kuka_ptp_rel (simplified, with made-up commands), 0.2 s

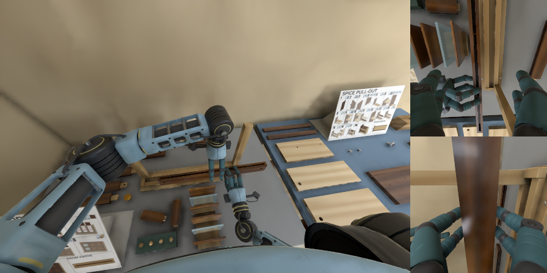R joints -29 30 -39 108 -108 -51 -60, 379 -168 889, 100 -1 0, 0 0 -100, 42, tips 18 -28 131, 19 30 131, -19 30 131, -19 -28 131. L joints 72 0 -82 88 -109 97 81, 390 -91 988, 1 0 -100, 100 -7 1, 112, tips 19 66 131, 19 -66 131, -19 -66 131, -19 66 131. Torso joints 771. Base. Camera 129 -14 1467, 63 -10 -77, -16 -99 0

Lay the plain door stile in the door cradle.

R: GRIP(27.0)
L: PTP_REL {A1 -0.61, A2 -0.18, A3 0.44, A4 0.11, A5 -0.76, A6 0.39, A7 0.16}
